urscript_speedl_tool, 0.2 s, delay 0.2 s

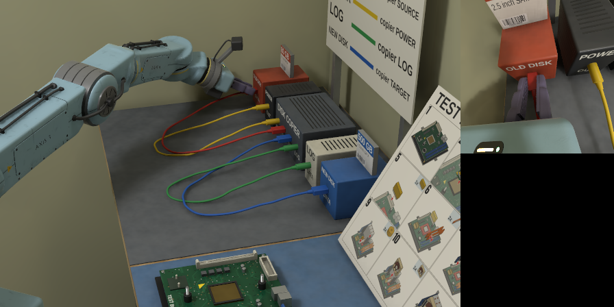R 31 673 1549, 84 49 23, 27 -1 -96, 15. Camera 723, -1 47 88, 100 1 0

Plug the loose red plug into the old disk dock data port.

speedl(in_tool([0.002, 0.003, 0.004, 0.00, 0.00, 0.00]), a=5)
rq_move(255)
